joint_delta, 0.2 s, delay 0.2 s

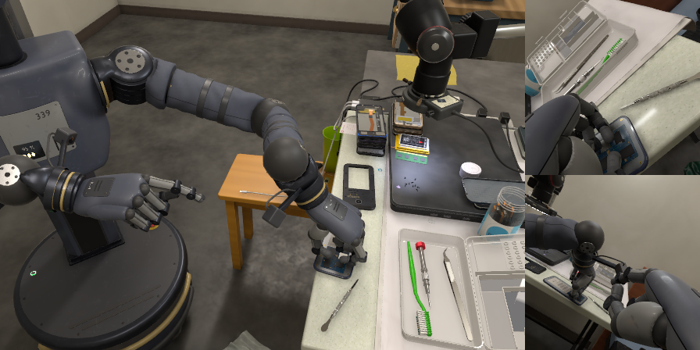R joints 97 24 -86 112 -135 37 -114, 489 148 136, 22 54 -81, 54 63 56, 0, tips 33 78 94, 29 110 121, 5 40 64, -10 38 59, -22 37 54. L joints 61 51 -43 92 37 -95 58, 621 395 2, 1 0 -100, -80 -60 -1, 4, tips 18 -33 106, 18 -61 107, 7 -44 74, -10 -40 66, -21 -39 60. Torso joints 393. Camera 960 58 624, -65 36 -66, 50 86 -2

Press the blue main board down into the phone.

R500498498495503498497500t500500501i500499500m500499500r500500500l500500501 L488499497494498511502503t500501501i499496503m499500500r499500500l500501499
